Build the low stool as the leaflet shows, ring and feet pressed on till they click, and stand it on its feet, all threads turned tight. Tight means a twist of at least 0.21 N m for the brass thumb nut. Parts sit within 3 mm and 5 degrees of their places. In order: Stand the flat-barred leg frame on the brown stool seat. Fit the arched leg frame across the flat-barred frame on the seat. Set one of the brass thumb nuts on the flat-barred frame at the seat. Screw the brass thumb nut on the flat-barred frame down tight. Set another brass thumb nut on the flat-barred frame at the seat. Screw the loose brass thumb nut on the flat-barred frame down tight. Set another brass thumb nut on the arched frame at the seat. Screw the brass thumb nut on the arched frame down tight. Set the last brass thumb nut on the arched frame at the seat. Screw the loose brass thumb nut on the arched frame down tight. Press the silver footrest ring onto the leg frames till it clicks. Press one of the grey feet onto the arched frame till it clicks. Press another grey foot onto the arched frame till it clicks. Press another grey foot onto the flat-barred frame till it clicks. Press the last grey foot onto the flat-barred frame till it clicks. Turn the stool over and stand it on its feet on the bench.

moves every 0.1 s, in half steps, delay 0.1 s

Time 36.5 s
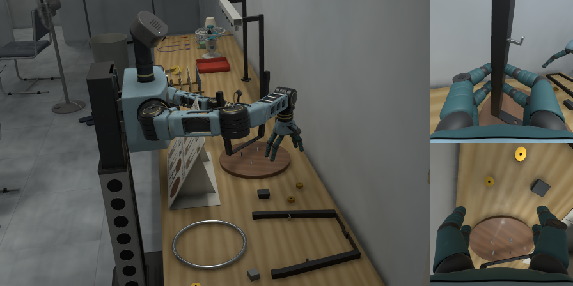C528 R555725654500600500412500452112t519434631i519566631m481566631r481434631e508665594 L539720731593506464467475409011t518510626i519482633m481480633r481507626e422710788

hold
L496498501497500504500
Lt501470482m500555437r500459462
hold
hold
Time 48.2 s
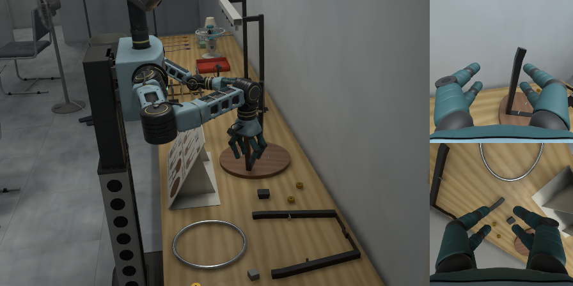C528 R518692592500600500422500563037t519473631i519527631m481527631r481473631e457641547 L520695757595500470470477407070t518543631i519457631m481457631r481543631e403659793

R498462500e500450500 L498462498e506452501
L498478498e506470501
R498488498 Le504484501
L498494500
hold
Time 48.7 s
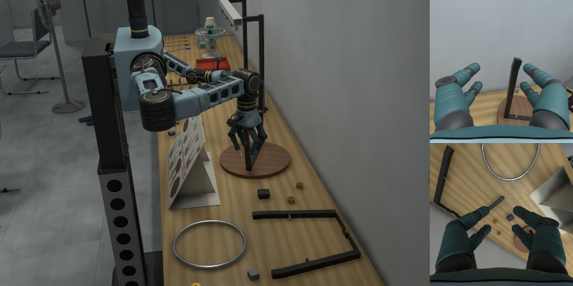C528 R518686592500600500422500563037t519473631i519527631m481527631r481473631e457632547 L520689756595500470470477407070t518543631i519457631m481457631r481543631e404651793

R496498501
R496498501
hold
B501500504
B505502516
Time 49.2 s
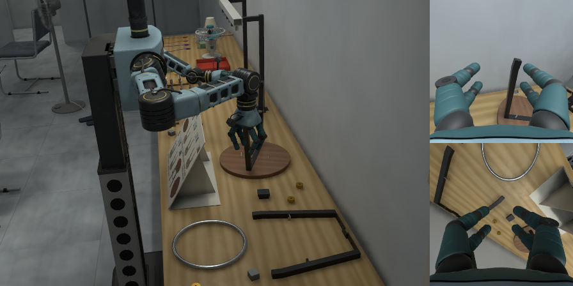C528 R518685592500600500422500563037t519473631i519527631m481527631r481473631e457632547 L520688757595500470470477407070t518543631i519457631m481457631r481543631e404651793

B511504534
B517507551
B520508560
B520508562
B517507555
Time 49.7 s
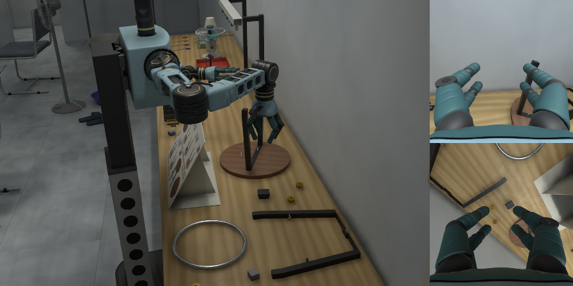C528 R536685613500600500413500550037t519473631i519527631m481527631r481473631e479632556 L512688776599500485485477404070t518543631i519457631m481457631r481543631e393651793

B513506543
B508503524
hold
hold
hold
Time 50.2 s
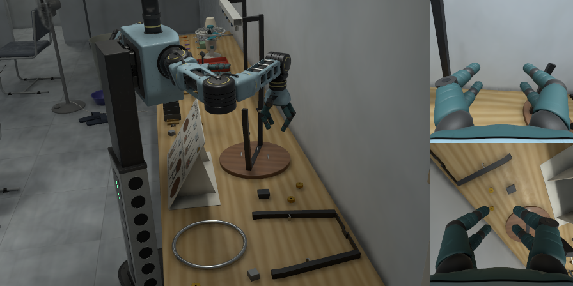C528 R545685629500600500409500541037t519473631i519527631m481527631r481473631e498632569 L504688788600500495495477403070t518543631i519457631m481457631r481543631e382651792

hold
hold
hold
hold
hold
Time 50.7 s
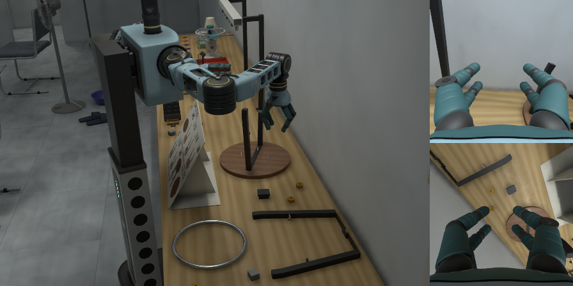C528 R546685628500600500409500541037t519473631i519527631m481527631r481473631e498632568 L505688788600500495495477403070t518543631i519457631m481457631r481543631e383651793

hold
hold
hold
R512510502487506494500 L514510502490500515500
R526524503471514488500 L530520504478500531500
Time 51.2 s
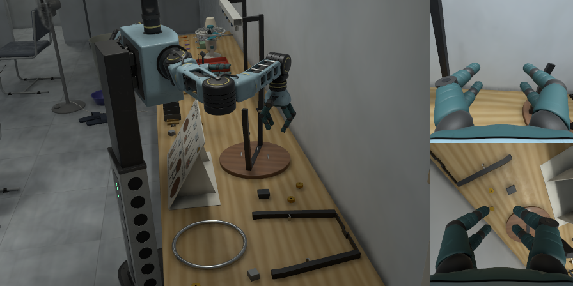C528 R546685628500600500409500541037t519473631i519527631m481527631r481473631e498632568 L505688788600500495496477403070t518543631i519457631m481457631r481543631e383651793

R546546504456526484500 L547532508465500548500
R560564504448536481500 L557536510456500559500
R571586498452544479500 L560536504449502564500
R574602490460550480500 L557532498445500565500
R572614475476556483500 L551524493445496565500
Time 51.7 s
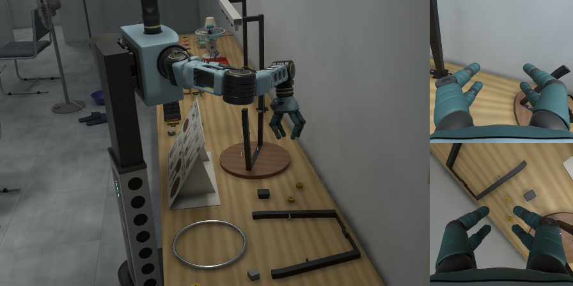C528 R556697628506595470420523556038t519473631i519527631m481527631r481473631e512630578 L515696789594532491508453412070t518543631i519457631m481457631r481543631e387660791

R565622464490558485500 L543520494445490565500
R555626453504562484500e528530534 L534512490445486565500
R544628443516562486500 L522504485445482563500
R531624432526564485500 L507496475443478561500
R519622422534566486500 L493492463446472559500
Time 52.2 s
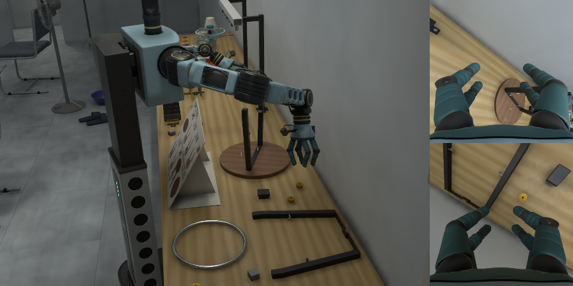C528 R568721620500594465451530582038t519473631i519527631m481527631r481473631e521635588 L523700787574563478539433437070t518543631i519457631m481457631r481543631e403668795

R506616414540566487500 L476492450448466558500
R496608409542564488500 L464494441452460556500
R490594412540558487500 L455502431460452555500
R486578421536548489500 L448516422468446556500
R489550444525534491500 L447530418480442558500
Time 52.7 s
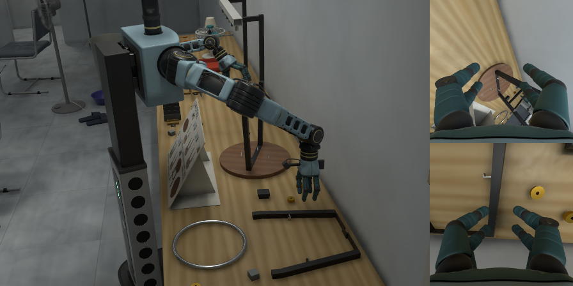C528 R569744605497600491492508599038t519473631i519527631m481527631r481473631e516642583 L517700776553579470576440476070t518543631i519457631m481457631r481543631e412668797

R494526467 L449546416490440559500
L457558417498438558500e555546469
L462570420506436557500
L470576425513436556500
L475580428517438555500
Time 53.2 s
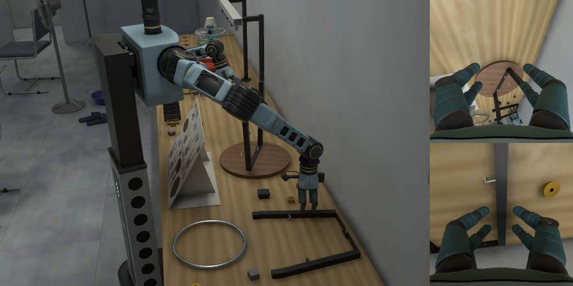C528 R568749600500600500503500600038t519473631i519527631m481527631r481473631e514643581 L508711760528595483596475516070t518543631i519457631m481457631r481543631e419674793

L481576435520444549500e586540449
L485568446519452541500e578520462
L489546464514468528500e555506479
hold
hold
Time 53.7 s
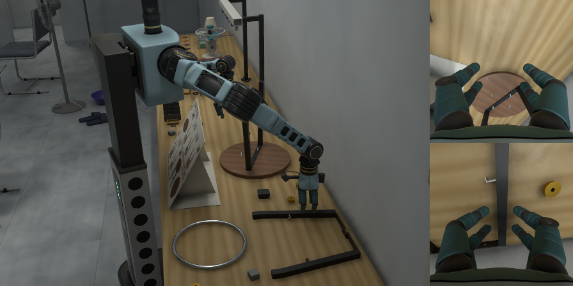C528 R568749599500600500503500600038t519473631i519527631m481527631r481473631e514643581 L504725749501600500589499546070t518543631i519457631m481457631r481543631e435681784

hold
hold
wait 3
L498500502
R495496505 L497500504
L497500506
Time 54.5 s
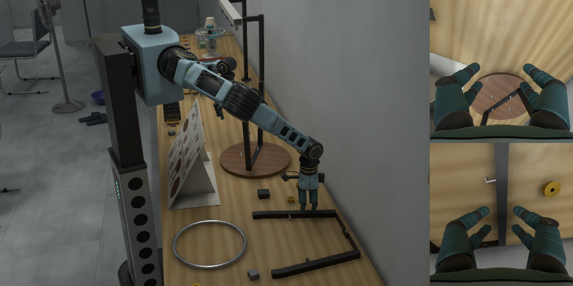C528 R568749600500600500503500600038t519473631i519527631m481527631r481473631e514643581 L504725749500600500588500547070t518543631i519457631m481457631r481543631e436681784

hold
R498498502
hold
L498500500
hold
R498506502
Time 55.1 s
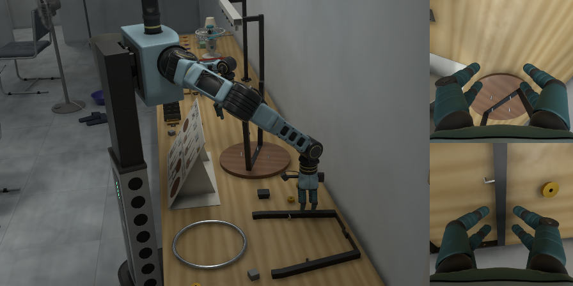C528 R568749600500600500503500600038t519473631i519527631m481527631r481473631e514643581 L504725750500600500588500547070t518543631i519457631m481457631r481543631e436681784

R498522500
R498538500t500504499i500495499m500495499r500505499
R498548500500500498500t500518494i500473490m500473490r500527490
R498544500t500506498i500492498m500491498r500509498
R498528500t500520492i500470486m500470486r500530486
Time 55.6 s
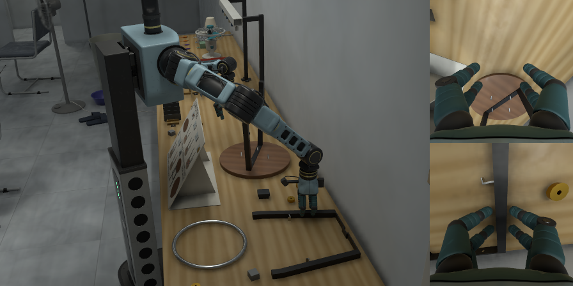C528 R568755600500600500503500600016t519483629i519515628m481515628r481485628e515646583 L504725749500600500588500547070t518543631i519457631m481457631r481543631e436681784

Rt500499502i500500502m500499502r500501502
hold
Ri500500502
Rt500501500m500499500r500503500
Rt500502499i500495498m500495498r500506498
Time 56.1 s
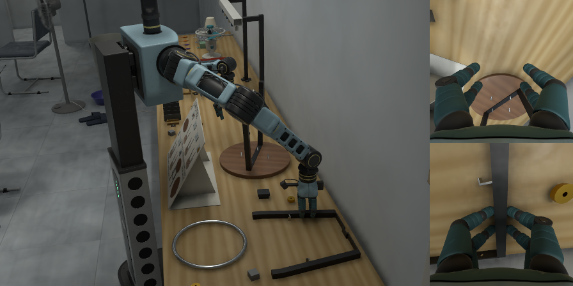C528 R568757600500600500503500600017t519482630i519516630m481516630r481483630e516648585 L504726750500600500588500547070t518543631i519457631m481457631r481543631e436681784

R496486499t500503499i500493498m500493497r500507497
R496470501t500503499i500492497m500492497r500509497
R498452502t500504499i500491497m500491497r500510497
R498438502t500505498i500491496m500490496r500511496
R498418502t500506498i500490496m500489496r500513495
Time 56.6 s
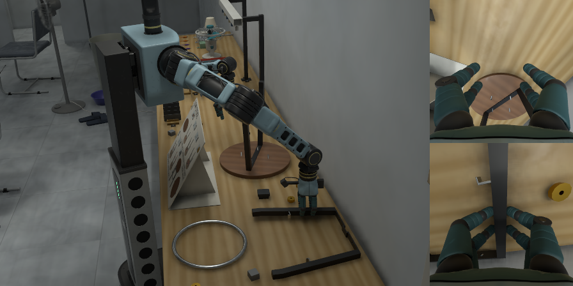C528 R568753600500600500503500600016t519482630i519514629m481515629r481483630e515646583 L504725749500600500588500547070t518543631i519457631m481457631r481543631e436681784

R498396502t500507498i500489496m500488495r500515494
R498382502t500508497i500489496m500487495r500516493
R498376502t500509496i500488495m500486494r500517492
R498384502t500511496i500488495m500486494r500519492
R498394502i500487495m500485494r500521491
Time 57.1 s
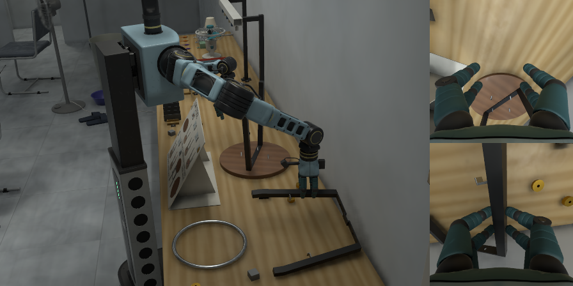C528 R568736600501600501503499600015t519481630i519513628m481514629r481482630e508638575 L504725749500600500588500547070t518543631i519457631m481457631r481543631e436681784

R490402503502502500500t500514495m500485493r500523489
R477404503506504501500t500515494i500487495m500485493r500525487
R465394505510506501500t500516493i500487495m500484493r500527486
R457382508514506502500t500517492i500486494r500528485
R454372512516506502500t500518492i500485494m500483493r500529485
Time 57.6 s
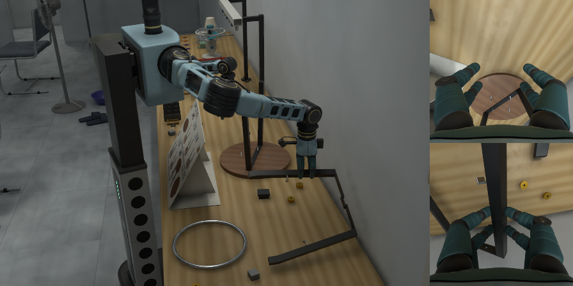C528 R565714600501600506505494600015t519480631i519512627m481512627r481481631e499634569 L504725749500600500588500547070t518543631i519457631m481457631r481543631e436681784

R455368516518506502500t500519492i500484493m500482492r500530483e443494476
R459368523520506503500i500482493m500481492r500531483e450502481 Le504504501
R462368527520506503500t500520491i500481492m500480491r500532482
R465368534522504503500t500521490i500480491m500479490r500533480
R469368538522504503500t500522490i500479490m500478489r500534479
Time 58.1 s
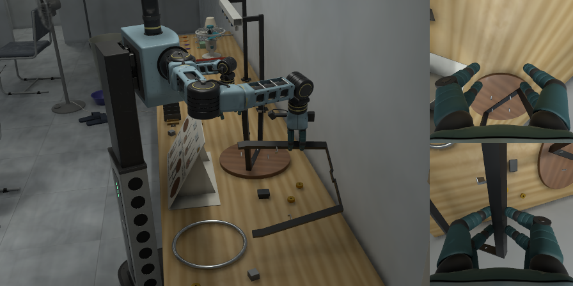C528 R557688604501598521510479597015t519480631i519512628m481512627r481481631e487633564 L504725749500600500588500547070t518543631i519457631m481457631r481543631e436681784

R472370545524504503500t500522489m500477488r500535478
R475370549525504505500t500523489i500478489m500476488r500536477
R480372556527504506500t500524488i500477488m500475487r500537476
R484374560527504506500i500476487m500474486r500537475
R487376565529504506500t500525487i500475486m500473485r500538474
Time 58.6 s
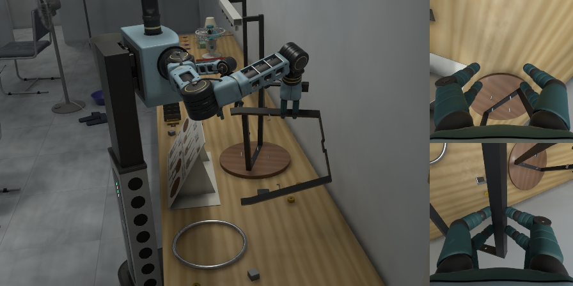C528 R553663614500592538514462592015t519481630i519511628m481512627r481482631e484632563 L504725749500600500588500547070t518543631i519457631m481457631r481543631e436681784

R489382565529504506500t500526487i500474486m500472485r500539473
R491412551521502507500t500526486i500473485m500471484r500540472
R494448531512500504500t500527486i500472484m500470483r500540471
Rt500527485i500471483m500469481r500541470
Rt500528485i500470482m500468481r500542469
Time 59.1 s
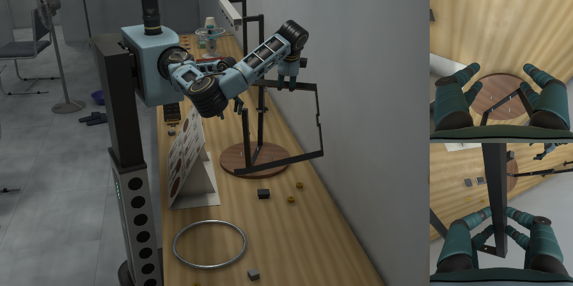C528 R552646624498585553517448584014t518481630i519512628m481513628r481482631e490631565 L504725749500600500588500547070t518543631i519457631m481457631r481543631e436681784

Rt500528484i500469481m500467479r500542467
hold
Rt500530483i500468479m500465477r500543465
Ri500467478r500544464
Rt500531482i500466477m500464475r500544463
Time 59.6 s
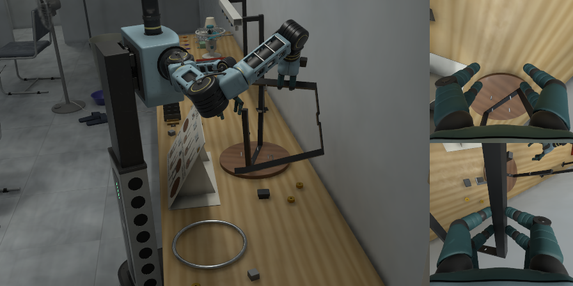C528 R552645624498585553516448584014t518482630i519512628m481513628r481483630e490631565 L504725749500600500588500547070t518543631i519457631m481457631r481543631e436681784

R496498501i500465477m500463475r500545462
Rt500532481i500464476m500462474r500545461
Rt500532480i500464474m500462472r500546459
Rt500533479i500463473m500461471r500546458
Ri500462472m500460470r500547457
Rt500534479i500461471m500459469r500547456
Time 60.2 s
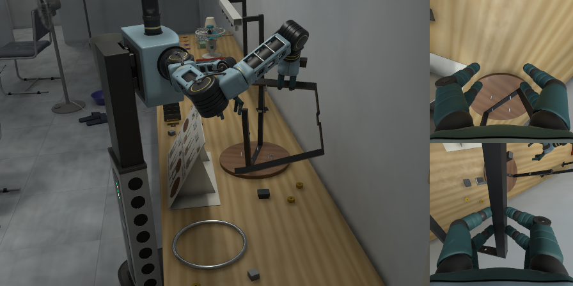C528 R552646624498585553516448584013t518482630i519512628m481513628r481483630e490631565 L504725749500600500588500547070t518543631i519457631m481457631r481543631e436681784

R496480514504502503500t500534478i500461470m500459468r500547455
R495448536513502506500i500460469m500458467r500548453
R498418558523504509500t501535477i500460468m500458466r500548452
R500402575529504512500t501536476i500459467m500457465r500548451
R505398585532506514500i500458466m500457464r500548450
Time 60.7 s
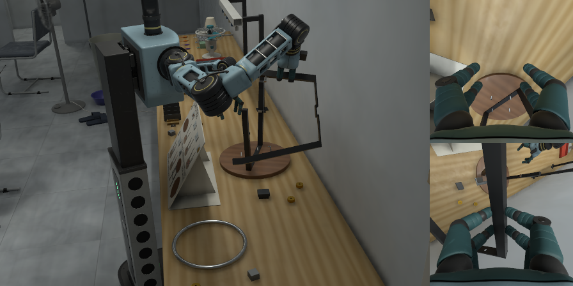C528 R552638630496580560519441579013t519482629i519512628m481513628r481483630e492630566 L504725749500600500588500547070t518543631i519457631m481457631r481543631e436681784

R506398592534506515500t500536475i500458465m500456463r500549449
R507402594536506519500t499537474i500457463m500456461r500549447
R511408598537506521500i500456462m500455460r500549446
R512414603539508525500t500537473i500456460m500454458r500549445
R516422609540510532500
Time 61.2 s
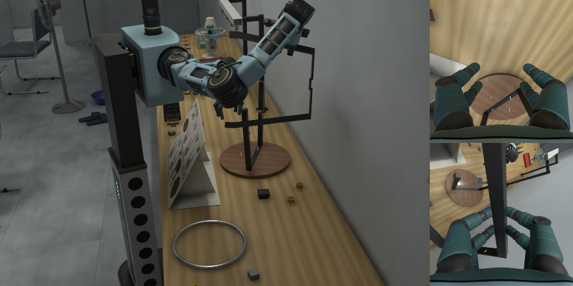C528 R554618649491562578529427561013t518483629i519512628m481513628r481484629e503627572 L504725749500600500588500547070t518543631i519457631m481457631r481543631e436681784

R517432613542512536500
R519446614541512542500t500536475i500455459m500453456r500548447
R521462610538514546500
R520478604536516549500i500454458m500452454e530504528
R517494595531518553500e521502521
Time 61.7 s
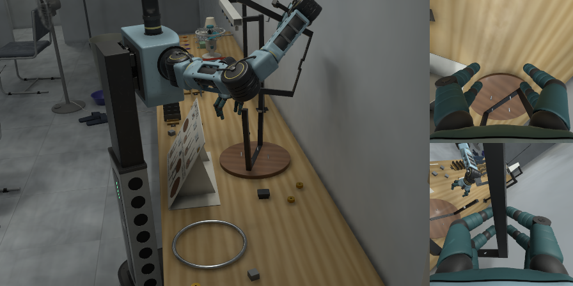C528 R558607671485535592553424537013t518484628i519513629m481515629r481486628e513626579 L504725749500600500588500547070t518543631i519457631m481457631r481543631e436681784

R513512586529518554500e511496512
R510528576525520556500e500488502
R509542566521522557500e498488500
R507556553518522559500i500454456r500546450e495494495
R504568543514524560500t501534477i500453455m500451453e493500493
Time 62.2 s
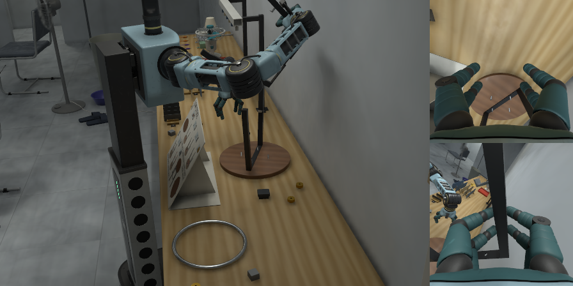C528 R561610688488512599581443516012t518485628i519513629m481516630r481487627e515625582 L504725750500600500588500547070t518543631i519457631m481457631r481543631e436681784

R499580534512524560500e487502488
R496588528508524562500t501533478i500453454m500450451r500545452
R491596519506526561500
R488604513504526561500
R485610506504526561500
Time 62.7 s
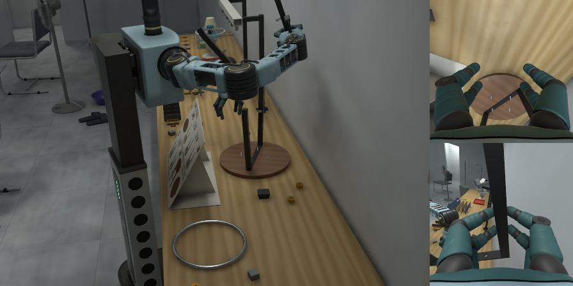C528 R562626694502502600598478498012t518485627i519514630m481516630r481488627e513626580 L504725750500600500588500547070t518543631i519457631m481457631r481543631e436682784

R484614500502526561500
R482612496500526559500
R481604493499524552500t500533479i500453453m500450450r500544453
R482584496500518542500
R486552496
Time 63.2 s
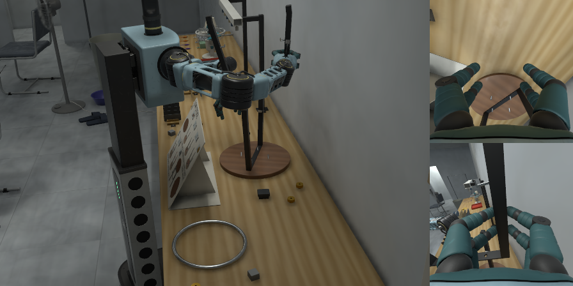C528 R560648694519505598597515480012t518485627i519514630m481516630r481488627e510632576 L504725749500600500588500547070t518543631i519457631m481457631r481543631e436682784

R492524499
hold
hold
R496498501499500504500t501533480i500453452m500450449r500544455
hold
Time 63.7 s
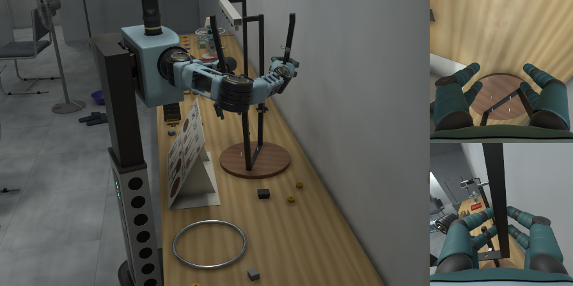C528 R559653694522506597595522477012t518485627i519514630m481517630r481488627e509634575 L504725750500600500588500547070t518543631i519457631m481457631r481543631e436682784

R496496501501500506500
hold
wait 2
R496498499501500504500
Ri500453451m500450448
hold
